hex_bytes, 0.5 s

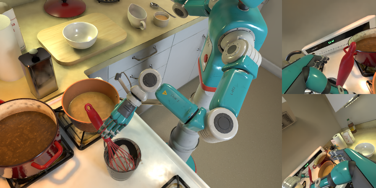R 101 359 763, -19 5 -98, -96 18 19, 63, tips 10 -8 81, 14 69 82, 3 70 83, -8 70 80, -19 69 68. L -28 544 353, -47 88 2, 36 17 92, 63, tips 10 8 81, 14 -70 82, 2 -70 82, -8 -71 80, -18 -68 68. Camera 752, 9 76 65, 99 -12 0

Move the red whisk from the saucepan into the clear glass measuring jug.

8008008008008008000008008008008008008008008008008008008008008008007F980248C800800800000800800800800800800800800800800800800800800800
